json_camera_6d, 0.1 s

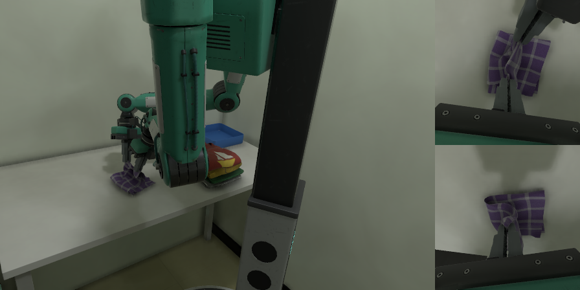R -343 53 1150, -3 100 0, 70 2 71, 4. L -285 82 1092, -43 77 46, 63 -10 77, 2. Base. Camera 603, 9 -92 -38
{"right": {"position": [-0.343, 0.053, 1.150], "rotation": [-0.711, -0.019, 0.703, 0.703, 0.024, 0.711], "gripper": 0.004}, "left": {"position": [-0.285, 0.082, 1.092], "rotation": [-0.641, -0.625, 0.446, 0.633, -0.101, 0.768], "gripper": 0.002}, "base": [0.000, 0.000, 0.000]}

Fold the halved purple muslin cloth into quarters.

{"right": {"position": [-0.343, 0.054, 1.152], "rotation": [-0.710, -0.019, 0.704, 0.703, 0.022, 0.711], "gripper": 0.006}, "left": {"position": [-0.283, 0.082, 1.094], "rotation": [-0.646, -0.623, 0.441, 0.627, -0.102, 0.773], "gripper": 0.000}, "base": [0.000, 0.000, 0.000]}
